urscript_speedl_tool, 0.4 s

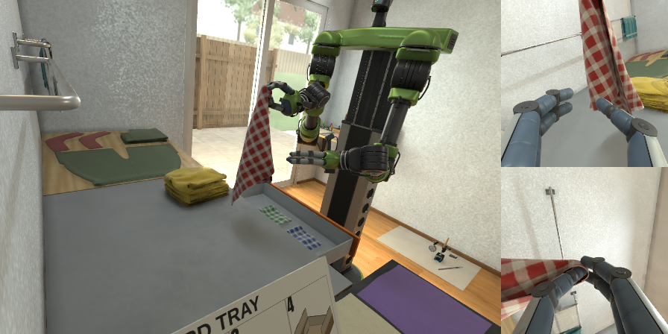R 66 64 849, -75 -34 -56, 28 -94 21, 0, tips 0 -4 146, 12 3 148, -12 2 147. L 167 257 778, -100 7 -2, 1 42 91, 32, tips 0 25 145, 12 -24 147, -12 -25 146. Base. Camera 1382, 4 36 93, 99 -12 0

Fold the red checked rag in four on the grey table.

speedl(in_tool([0.000, 0.000, 0.000, 0.00, 0.00, 0.00]), a=5) # right
rq_move(255) # right
set_thumb([0.000, 0.000, 0.000]) # right
set_index([0.000, 0.000, 0.000]) # right
set_middle([0.000, 0.000, 0.000]) # right
speedl(in_tool([0.000, 0.000, 0.000, 0.00, 0.00, 0.00]), a=5) # left
rq_move(190) # left
set_thumb([0.000, 0.000, 0.000]) # left
set_index([0.000, 0.000, 0.000]) # left
set_middle([0.000, 0.000, 0.000]) # left
set_base([0.000, 0.000, 0.000])
